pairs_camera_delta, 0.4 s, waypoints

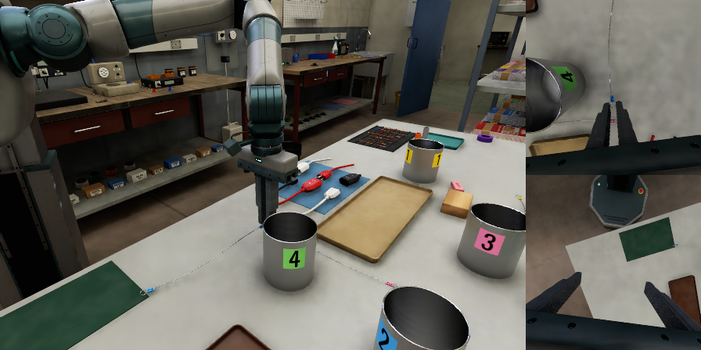R -442 15 247, 0 90 43, 92 -17 35, 128. L 10 100 714, 2 91 42, -74 -27 61, 12. Base. Camera 1269, -1 -90 -43

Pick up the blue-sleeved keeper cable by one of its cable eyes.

R: position x=+0 y=+0 z=+0 rotation rx=+0.0 ry=+0.0 rz=-0.1 | L: position x=-15 y=-143 z=-87 rotation rx=+0.0 ry=-0.1 rz=+0.2 grip=-2 | base forward=+0 left=+0 turn_left=+0.0
